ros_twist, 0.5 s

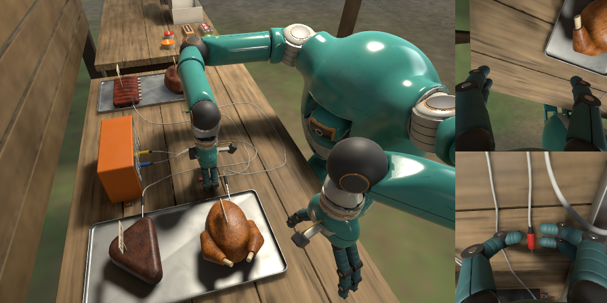R 497 -85 -1, 4 -1 -100, 27 96 0, 23, tips 0 -21 129, 12 20 129, -12 20 130. L 449 288 140, 0 0 -100, 0 -100 0, 126, tips 0 75 145, 12 -74 147, -12 -74 147. Base. Camera 716 423 641, -36 -63 -69, -86 51 -1

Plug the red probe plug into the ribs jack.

right_twist: {linear: {x: 0.000, y: 0.000, z: 0.000}, angular: {x: 0.00, y: 0.00, z: 0.00}}
right_gripper: {position: 0.015}
right_thumb: {thumb_x: 0.000, thumb_y: 0.008, thumb_z: 0.001}
right_index: {index_x: 0.000, index_y: -0.009, index_z: 0.002}
right_middle: {middle_x: 0.000, middle_y: -0.008, middle_z: 0.002}
left_twist: {linear: {x: 0.000, y: 0.000, z: 0.000}, angular: {x: 0.00, y: 0.00, z: 0.00}}
left_gripper: {position: 0.126}
left_thumb: {thumb_x: 0.000, thumb_y: 0.000, thumb_z: 0.000}
left_index: {index_x: 0.000, index_y: 0.000, index_z: 0.000}
left_middle: {middle_x: 0.000, middle_y: 0.000, middle_z: 0.000}
cmd_vel: {linear: {x: 0.000, y: 0.000}, angular: {z: 0.000}}
